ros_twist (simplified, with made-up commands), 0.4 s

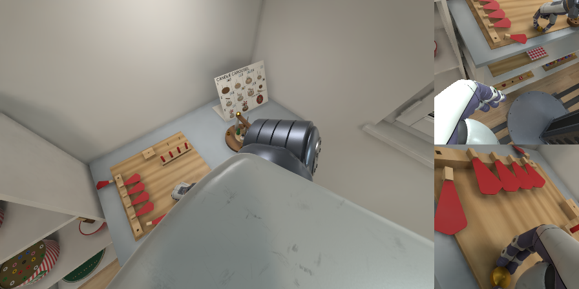R 327 -131 786, 0 1 -100, 99 17 0, 22, tips 15 29 125, 24 66 125, 7 65 126, -10 40 60, -21 39 55. L 151 333 1006, -57 -36 -74, -79 49 37, 96, tips 15 12 123, 21 -106 124, 4 -106 125, -13 -107 122, -28 -104 102. Base. Head -58 55. Camera 88 -61 1522, 30 -49 -82, -85 -53 0

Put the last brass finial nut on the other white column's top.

right_twist: {linear: {x: -0.001, y: -0.004, z: 0.042}, angular: {x: 0.00, y: 0.00, z: 0.02}}
right_gripper: {position: 0.007}
right_thumb: {thumb_x: -0.001, thumb_y: 0.003, thumb_z: -0.002}
right_index: {index_x: 0.000, index_y: 0.000, index_z: 0.000}
right_middle: {middle_x: 0.000, middle_y: 0.000, middle_z: 0.000}
right_ring: {ring_x: 0.000, ring_y: 0.002, ring_z: -0.006}
right_little: {little_x: -0.001, little_y: 0.003, little_z: -0.004}
left_twist: {linear: {x: 0.000, y: 0.000, z: 0.000}, angular: {x: 0.00, y: 0.00, z: 0.00}}
left_gripper: {position: 0.096}
left_thumb: {thumb_x: 0.000, thumb_y: 0.000, thumb_z: 0.000}
left_index: {index_x: 0.000, index_y: 0.000, index_z: 0.000}
left_middle: {middle_x: 0.000, middle_y: 0.000, middle_z: 0.000}
left_ring: {ring_x: 0.000, ring_y: 0.000, ring_z: 0.000}
left_little: {little_x: 0.000, little_y: 0.000, little_z: 0.000}
cmd_vel: {linear: {x: 0.000, y: 0.000}, angular: {z: 0.000}}
head: {pan: 0.00, tilt: 0.00}
